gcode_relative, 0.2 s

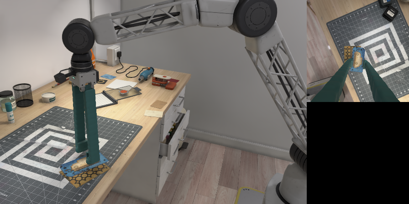R 830 527 829, 0 0 -100, 91 -41 0, 58. Camera 295 1148 1412, 38 -82 -43, -90 -44 5

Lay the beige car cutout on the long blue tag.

G91 G1 X0.3 Y0.6 Z36.6 A0.0 B0.0 C0.0 S79.6
